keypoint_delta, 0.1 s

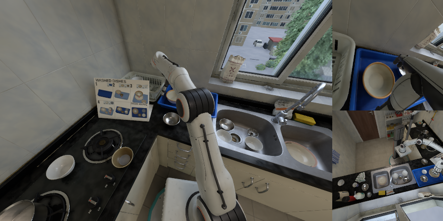R 44 523 733, -7 100 -7, 82 9 56, 136, tips 27 -16 175, 30 184 148, 5 184 149, -18 186 143, -43 176 121. Base. Camera 1480, 0 71 70, 100 0 0

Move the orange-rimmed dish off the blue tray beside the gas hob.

R514501532500501503499499504t500500500i500500500m500500500r500500500l500500500 B500500500
